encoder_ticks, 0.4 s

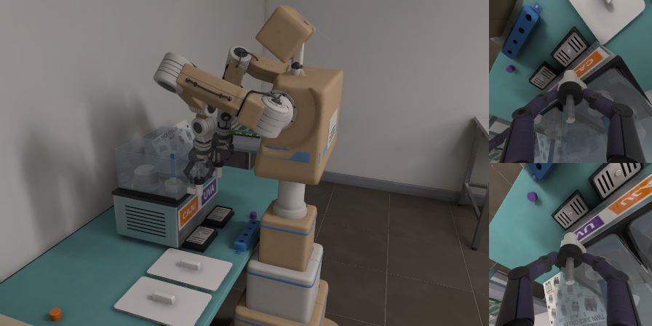R joints 110 -11 -116 107 -72 4 158, 330 -88 269, 20 -19 -96, 68 73 0, 34, tips 0 -26 146, 0 24 146. L joints 114 10 -126 124 -45 -11 64, 331 96 268, 19 -19 -96, 68 73 -1, 35, tips 0 26 146, 0 -26 147. Torso joints 591. Base. Camera -260 1303 868, 30 -88 -37, -94 -34 3
3297,1924,730,3264,1230,2095,3840,34,0,-26,146,0,24,146,3349,2164,616,3464,1541,1924,2782,35,0,26,146,0,-26,147,591,0,0,2048

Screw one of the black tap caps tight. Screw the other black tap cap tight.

3302,1934,726,3291,1244,2070,3783,36,0,-28,146,0,26,146,3350,2146,624,3466,1518,1916,2875,37,0,28,146,0,-28,147,591,0,0,2048
